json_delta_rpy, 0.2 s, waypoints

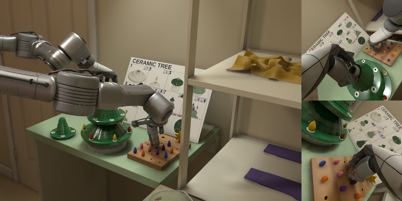R 764 -302 38, 18 1 -98, 42 90 8, 4, tips 17 40 134, 26 60 135, 6 59 135, -11 46 62. L 640 -151 196, 1 -2 -100, -100 0 -1, 31, tips 14 -25 134, 26 -71 135, 8 -73 134, -11 -46 60. Base. Camera 86 -1229 655, 54 76 -36, 82 -57 2

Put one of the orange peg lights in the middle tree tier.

{"right": {"position": {"x": -0.1, "y": 0.0, "z": -0.2}, "grip": 0.00, "thumb": {"thumb_x": 0.0, "thumb_y": 8.0, "thumb_z": -1.9}, "index": {"index_x": -1.2, "index_y": -3.8, "index_z": -1.7}, "middle": {"middle_x": -0.1, "middle_y": -2.4, "middle_z": -0.9}, "ring": {"ring_x": 0.0, "ring_y": 0.0, "ring_z": -0.1}}, "left": {"position": {"x": -0.1, "y": -0.1, "z": 0.4}, "rotation": {"roll": 0.0, "pitch": 0.1, "yaw": 0.0}, "grip": 0.16, "thumb": {"thumb_x": -1.0, "thumb_y": -24.5, "thumb_z": -7.5}, "index": {"index_x": -1.6, "index_y": 10.5, "index_z": -3.0}, "middle": {"middle_x": -1.0, "middle_y": 11.5, "middle_z": -4.5}, "ring": {"ring_x": 0.0, "ring_y": 0.2, "ring_z": 0.2}}, "base": {"forward": 0.0, "left": 0.1, "turn_left": 0.0}}
